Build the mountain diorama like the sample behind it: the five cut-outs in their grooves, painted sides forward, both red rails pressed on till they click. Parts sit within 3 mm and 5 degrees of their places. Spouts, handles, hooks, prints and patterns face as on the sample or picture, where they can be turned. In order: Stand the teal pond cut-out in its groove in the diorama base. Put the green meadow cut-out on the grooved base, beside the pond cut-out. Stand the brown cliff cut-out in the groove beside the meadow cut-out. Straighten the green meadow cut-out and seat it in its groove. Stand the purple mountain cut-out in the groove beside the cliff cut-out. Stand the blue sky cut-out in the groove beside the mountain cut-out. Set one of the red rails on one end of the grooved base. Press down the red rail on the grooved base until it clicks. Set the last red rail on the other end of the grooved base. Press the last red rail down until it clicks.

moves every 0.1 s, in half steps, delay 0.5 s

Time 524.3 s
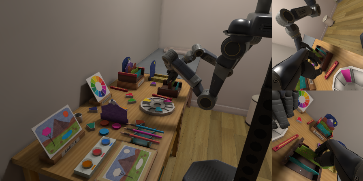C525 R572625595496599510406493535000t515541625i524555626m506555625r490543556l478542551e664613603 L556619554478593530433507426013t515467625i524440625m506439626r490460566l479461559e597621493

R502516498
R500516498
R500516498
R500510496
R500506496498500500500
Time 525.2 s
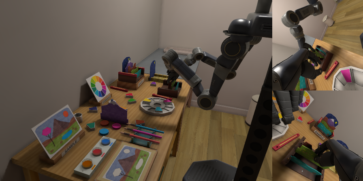C525 R572631594494599511407490535000t515541625i524555626m506555625r490543556l478542551e668616599 L556620554478593530433507426013t515467625i524440625m506439626r490460566l479461559e597621493

R502508502
hold
hold
R502498498
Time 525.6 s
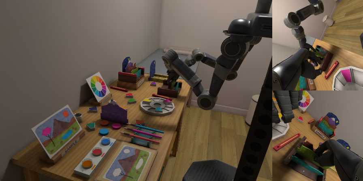C525 R572633595492599507407490535000t515541625i524555626m506555625r490543556l478542551e671617596 L556619554478593530433507426013t515467625i524440625m506439626r490460566l479461559e597621493

hold
hold
R506508499503500512500
R508516499508498523500e553526415
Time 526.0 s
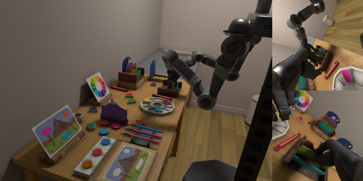C525 R572634595491600504407491535000t515541625i524555626m506555625r490543556l478542551e672617596 L556619554478593530433507426013t515467625i524440625m506439626r490460566l479461559e597621493

R508512499510498523500e553520419
R504506498510500521500e541506456
R502506500508502519500
R504510500506500521500e545484529
R506516499508500523500e552478540
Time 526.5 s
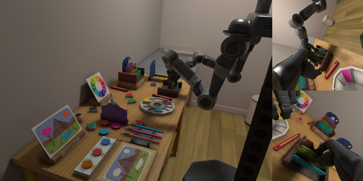C525 R572636595483598506408482535000t515541625i524555626m506555625r490543556l478542551e678620587 L556620554478593530433507426013t515467625i524440625m506439626r490460566l479461559e597621493

R508516497509500525500e546478537
R506514497508500521500e536484524
R504510496505500515500t501506498i499496499m500496498e521490508
R500504496t500501500i500499500m500499500
